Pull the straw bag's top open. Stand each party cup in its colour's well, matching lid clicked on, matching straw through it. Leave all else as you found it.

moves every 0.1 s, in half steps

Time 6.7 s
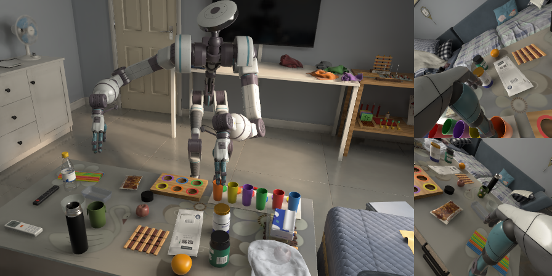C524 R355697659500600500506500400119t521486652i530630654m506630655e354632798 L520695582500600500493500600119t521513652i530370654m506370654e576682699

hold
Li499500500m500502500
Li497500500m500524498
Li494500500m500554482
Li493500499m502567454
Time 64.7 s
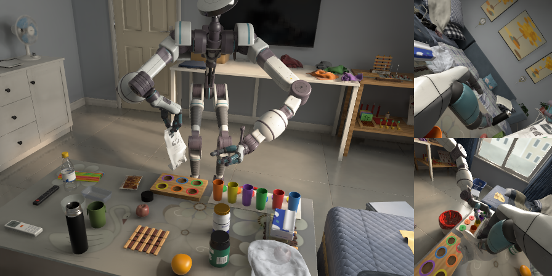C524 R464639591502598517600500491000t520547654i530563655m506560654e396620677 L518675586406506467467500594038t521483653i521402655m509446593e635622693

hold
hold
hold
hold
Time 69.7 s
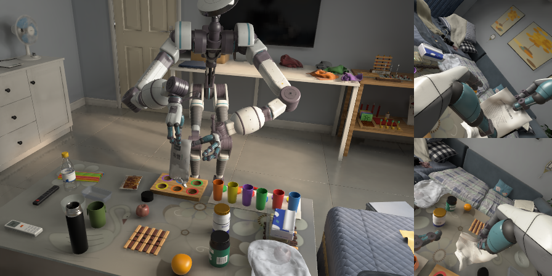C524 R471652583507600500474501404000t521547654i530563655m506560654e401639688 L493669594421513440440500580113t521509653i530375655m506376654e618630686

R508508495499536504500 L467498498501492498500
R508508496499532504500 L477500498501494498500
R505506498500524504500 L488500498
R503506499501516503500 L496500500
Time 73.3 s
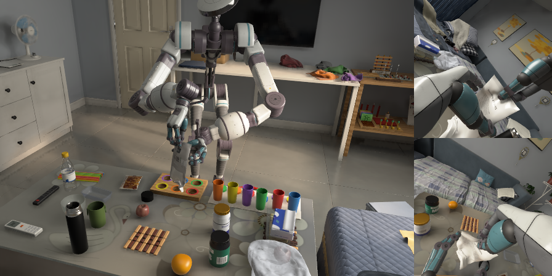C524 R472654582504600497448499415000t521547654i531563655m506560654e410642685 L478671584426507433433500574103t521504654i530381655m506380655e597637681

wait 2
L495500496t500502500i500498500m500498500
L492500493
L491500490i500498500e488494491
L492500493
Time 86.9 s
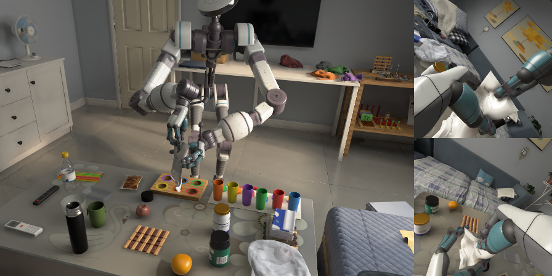C524 R472654582504600497448499415000t521547654i530563655m506560654e410642685 L473671578414507449449500586101t521501654i529381655m506378654e598632677

L499500497500504500500
L499500497500504500500
L499500497500504500500
L499500497500504500500
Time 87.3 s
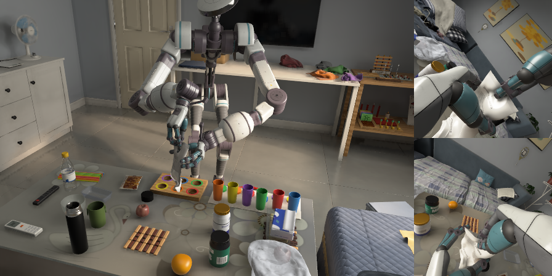C524 R472654582504600497448499415000t521547654i530563655m506560654e410642685 L472671578413507452452500588101t521501654i529381655m506378654e598631677

L498500499500504500500
L499500497500504500500
L497500497500504500500
hold
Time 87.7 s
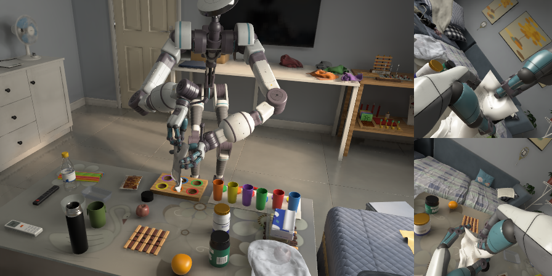C524 R472654582504600497448499415000t521547654i530563655m506560654e410642685 L472671577411507454454500589101t521501654i529381655m506378654e599631676

L498500499500502500500
hold
hold
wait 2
Rt501513495i499493497m500501499
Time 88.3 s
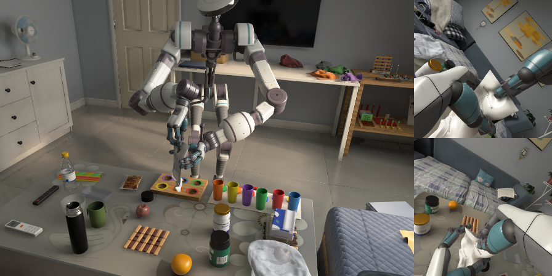C524 R472654582504600497448499415000t521547654i530563655m506560654e410642685 L472671577411507455455500589101t521501654i529381655m506378654e599631676

Rt501502498i499507501m500510501
Rt500493499i499512500m500517501
Rt501491499i500517501m500515501
Rm500510500 Lt500503499i500499499m500503500
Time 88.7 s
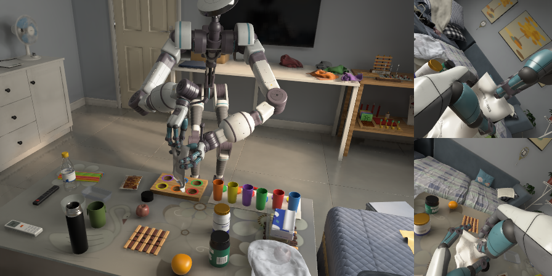C524 R472654582504600497448499415014t521540653i530574655m506575654e410642685 L472671577411507455455500589101t521501654i529381655m506378654e599631676

Rt500495500i500507499 Lt500500499i500502499m500505500
Lm500505500
Lt500497500i500505500m500505500
Lt500496500m500505500
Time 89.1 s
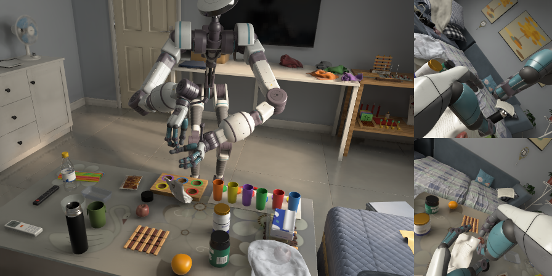C524 R472654582504600497448499415020t521537653i530578654m506578654e410642685 L472671577411507455455500589095t521500654i529385655m506384654e599631676

Lt500498500i500502500m500501500
Lt500500499i500501500m500501500
Lt500501500
Lt500497500i500503500m500502500
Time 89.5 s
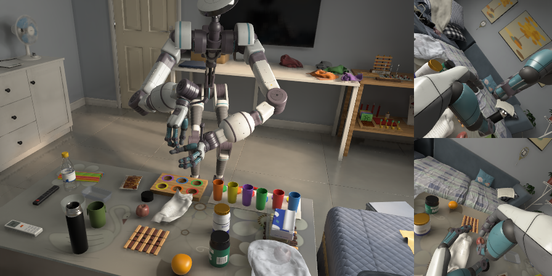C524 R472654582504600497448499415020t521537653i530578654m506578654e410642685 L472671577411507455455500589093t521499653i529386655m506386654e599631676

Lt500498500i501500500m500501500
hold
hold
hold
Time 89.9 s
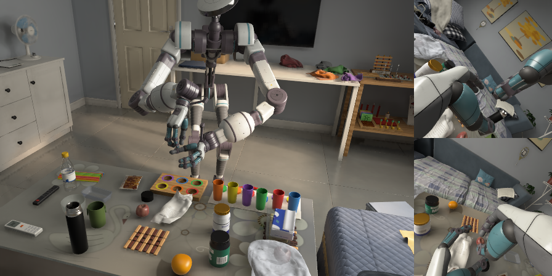C524 R472654582504600497448499415020t521537653i530578654m506578654e410642685 L472671577411507455455500589090t522497653i530387655m506387654e599631676

hold
hold
L509500505
L520500510
L538500518
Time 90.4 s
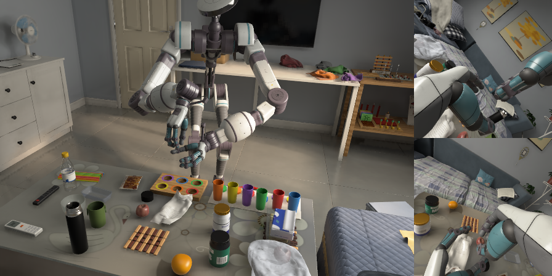C524 R472654582504600497448499415020t521537653i530578654m506578654e410642685 L473671578411507455455500589090t522497653i530387655m506387654e601631677

L552500526e551494519
L564500535e564492524
L573498540500498500500e572492531
L579496546500496500500e575492539
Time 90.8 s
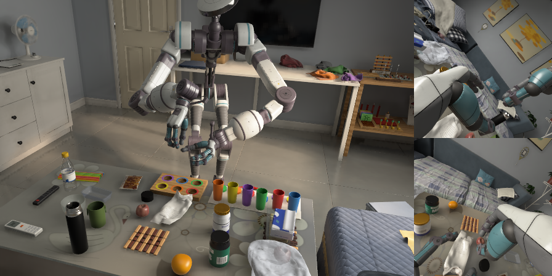C524 R472654582504600497448499415020t521537653i530578654m506578654e410642685 L487671585412507454454500589090t522497653i530387655m506387654e614629682

L578490553500492500500e574490542
L578486559500488500500e571492544
L577482563500486500500e570494547
L579480564499484502500e567494550
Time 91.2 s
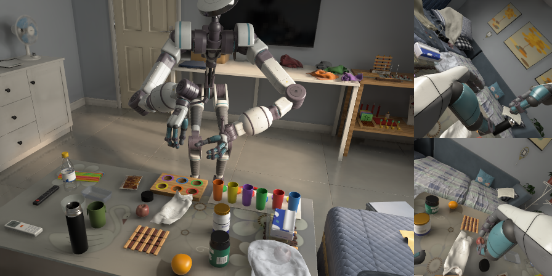C524 R472654582504600497448499415020t521537653i530578654m506578654e410642685 L504668597416508446446500584090t522497653i530387655m506387654e629627692

L578480565499482502500e561492553
L577480567500482500500e559492554
L577478567500482500500e558490556
L580480566500482500500e556490557
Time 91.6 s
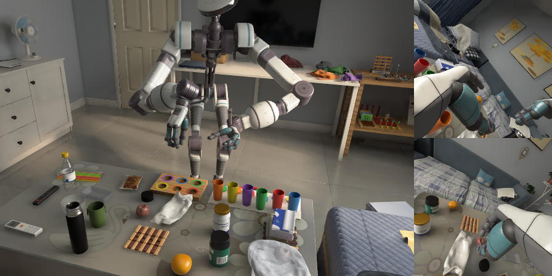C524 R472654582504600497448499415020t521537653i530578654m506578654e410642685 L521663611424508436435500576090t522497653i530387655m506387654e643625703

L577480563500482500500e552488556
L568482557500484500500e545488551
L558484550499488502500e537488544
L542488535497490501500e527490531
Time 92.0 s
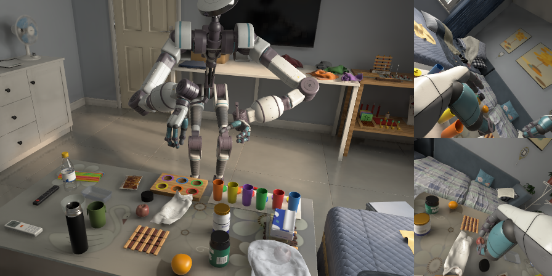C524 R472654582504600497448499415020t521537653i530578654m506578654e410642685 L537659623432509427427500568090t522497653i530387655m506387654e653622714

L528494523
L511498511500498500500
L503500503500498500500
hold
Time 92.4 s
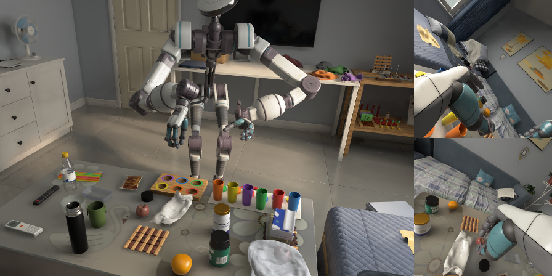C524 R472654582504600497448499415020t521537653i530578654m506578654e410642685 L540658627434509425425500566090t522497653i530387655m506387654e655621717

hold
hold
Rt500495501i500508502m500496497
Rt500480503i498524503m501483483
Rt500462502i495536502m502478462
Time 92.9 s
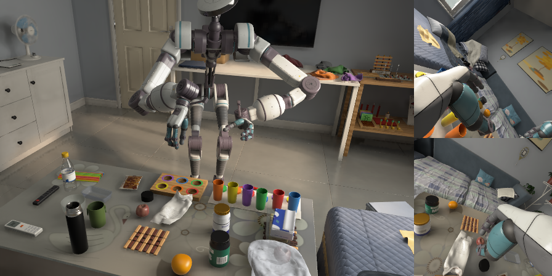C524 R472654582504600497448499415028t521531654i529587657m506572649e410642685 L540658627434508425425500566090t522497653i530387655m506387654e655621717

Rt500458498i493541496m502482450
Rt500468496i494528495m502493459
Rm501500479
Rm500500491
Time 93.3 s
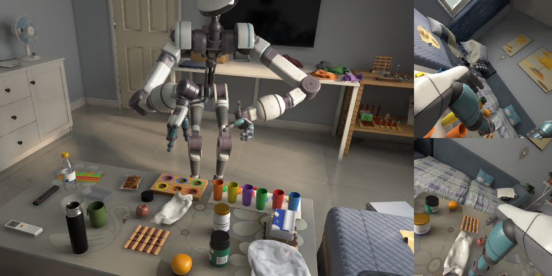C524 R472654582504600497448499415083t521488652i522629653m508554596e410642685 L540658627434508425425500566090t522497653i530387655m506387654e655621717

Rm500500497
R500502500t501505501i500499500
R500508500t501509501i500496501
R501516503t500511501i500493501
